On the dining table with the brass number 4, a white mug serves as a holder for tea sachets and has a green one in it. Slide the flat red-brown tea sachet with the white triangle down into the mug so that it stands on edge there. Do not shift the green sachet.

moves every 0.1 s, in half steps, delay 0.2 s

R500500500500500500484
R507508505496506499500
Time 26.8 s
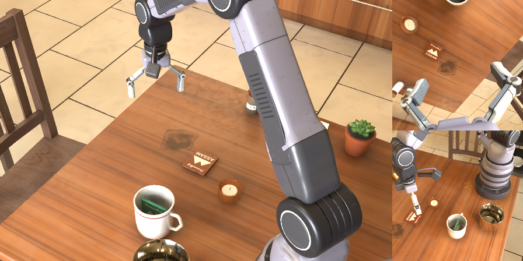C541 R486673477500600501404500473092

R518520512488514499500
R537544526475528497500
R555568540463544496500
R566586548453552498500
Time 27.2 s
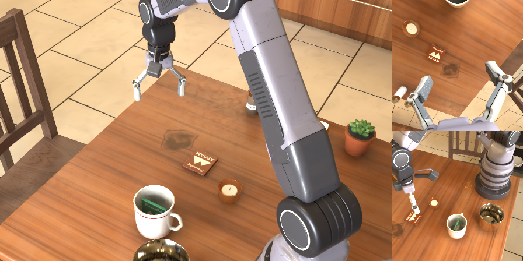C541 R490678479501600492402499483076

R568592548452552502500
R566596546454548506500
R562600543457546507500
R555604540457544511500
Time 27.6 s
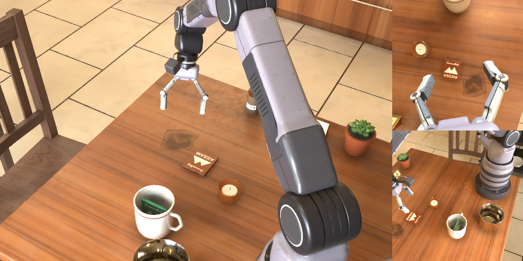C541 R504697489491591460402499520076

R549608536459542513500
R538600528467532514500
R524582517477522513500
R511554509487512508500
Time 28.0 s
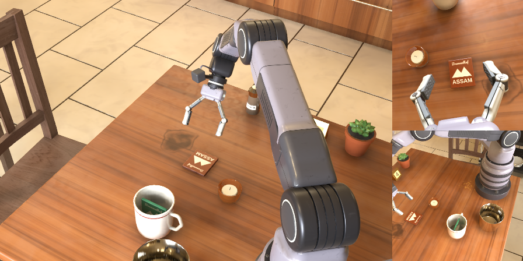C541 R514718496469575442412500547076

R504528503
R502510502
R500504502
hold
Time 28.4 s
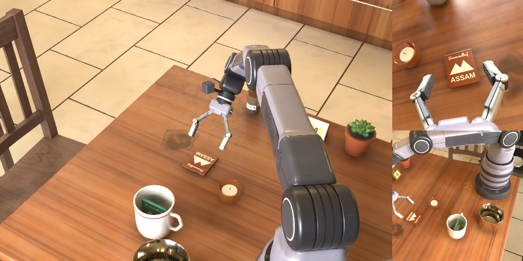C541 R516726497464570439414500551076

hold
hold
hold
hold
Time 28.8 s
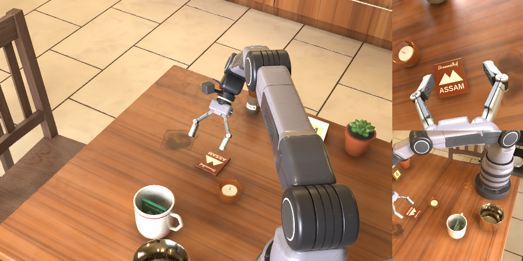C541 R516726497464571439414500551076

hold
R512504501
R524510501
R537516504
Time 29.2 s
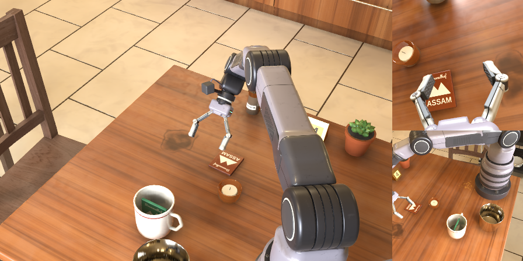C541 R517726497464571439414500551076

R543522503
R545528505
R543530505502502502500
R532532502
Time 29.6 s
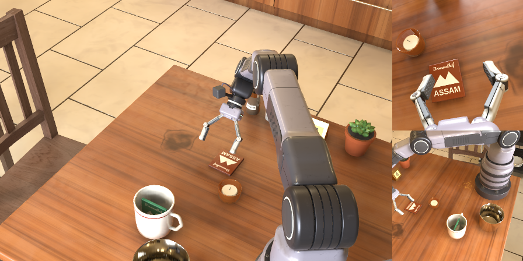C541 R525730498464571439414500551076

R522528501500500500500
R510522501
R504512501
hold
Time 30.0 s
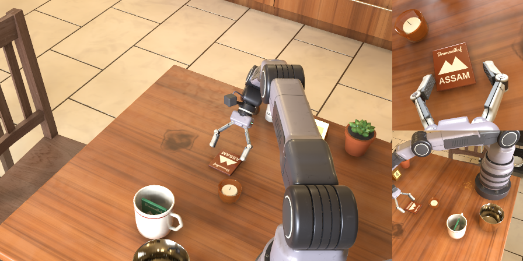C541 R530736498463571440414500552076

R500504500
hold
hold
R500488500
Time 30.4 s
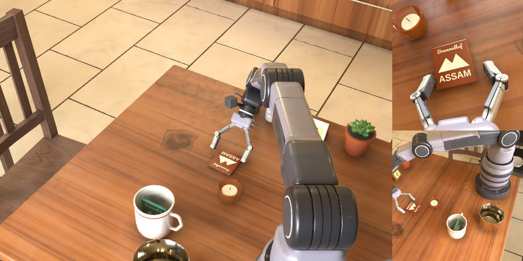C541 R530737498463571440415500552076

R502478500
R506478499
R512490499500498500500
R510508501
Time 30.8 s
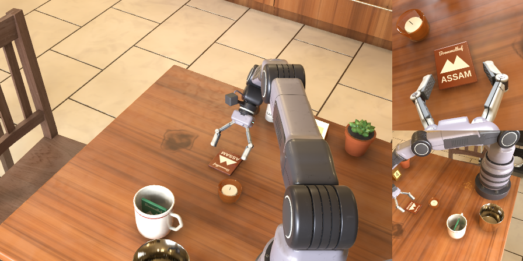C541 R531734498463571440415500552076

R504522500
R500522500
R500514500
hold
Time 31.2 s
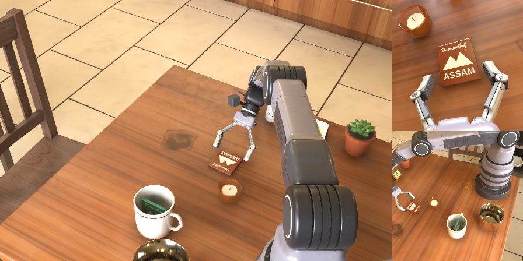C541 R532737498464571439414500551076

hold
hold
R500500500500500500480
hold
hold
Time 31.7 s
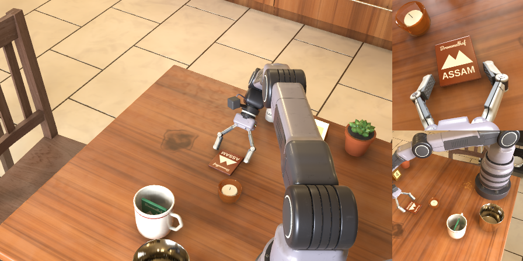C541 R532737498464571439414500551075

hold
hold
hold
R500496500502502500500
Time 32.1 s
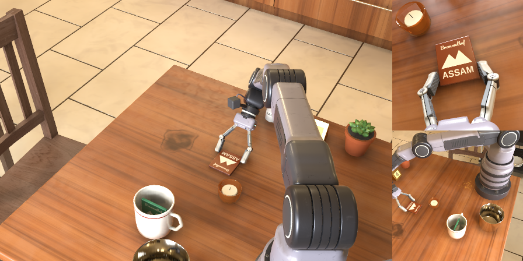C541 R532737498464571439414500551059

R502486500504506501500
R508476497510516501500
R515470494522528499500
R519466492530534494500
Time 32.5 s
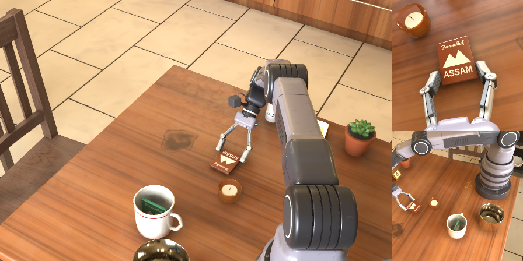C541 R533735498462572442416498554057

R519464488541536487500
R514464482549536476500
R509464479556530465500
R502468480559522454500
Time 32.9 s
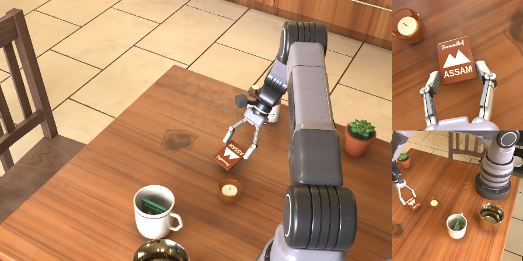C541 R536729496455585472430487571057

R493472479560510444500
R485478480559500438500
R477486481558490434500
R471492481556484429500
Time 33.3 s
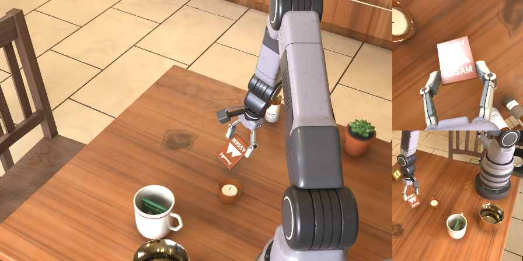C541 R534722492491597521432479570057

R471502481551478425500
R470512482545476428500
R478518489530484450500
R490520497513492478500
